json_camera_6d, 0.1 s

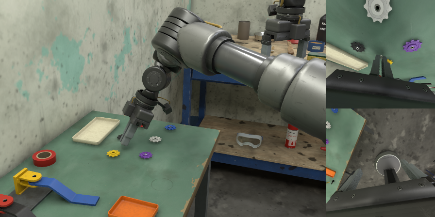R 316 -115 948, -1 92 39, 90 -16 41, 110. L -112 93 1053, -46 86 23, 27 38 -89, 7. Camera 523, 1 -92 -39
{"right": {"position": [0.316, -0.115, 0.948], "rotation": [-0.442, -0.352, 0.825, 0.897, -0.161, 0.412], "gripper": 0.110}, "left": {"position": [-0.112, 0.093, 1.053], "rotation": [0.849, 0.343, 0.402, 0.265, 0.382, -0.885], "gripper": 0.007}}

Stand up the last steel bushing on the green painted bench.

{"right": {"position": [0.317, -0.115, 0.948], "rotation": [-0.442, -0.352, 0.825, 0.897, -0.161, 0.412], "gripper": 0.110}, "left": {"position": [-0.114, 0.094, 1.053], "rotation": [0.890, 0.179, 0.419, 0.333, 0.371, -0.867], "gripper": 0.006}}
